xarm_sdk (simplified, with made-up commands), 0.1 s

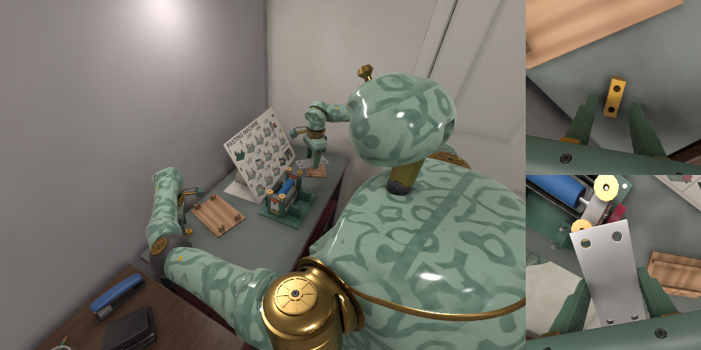R 511 -306 944, 0 0 -100, 91 -42 0, 54. L 650 226 843, 0 0 -100, -86 51 0, 37. Base. Camera 4 371 1514, 62 -50 -61, -65 -76 -3
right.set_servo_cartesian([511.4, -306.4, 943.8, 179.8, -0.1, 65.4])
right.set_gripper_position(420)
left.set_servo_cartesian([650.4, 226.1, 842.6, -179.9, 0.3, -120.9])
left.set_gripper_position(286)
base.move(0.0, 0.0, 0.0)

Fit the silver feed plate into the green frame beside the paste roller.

right.set_servo_cartesian([499.8, -281.1, 947.2, 179.8, -0.1, 75.4])
right.set_gripper_position(357)
left.set_servo_cartesian([650.6, 226.0, 842.7, -179.9, 0.3, -120.9])
base.move(0.0, 0.1, 0.0)
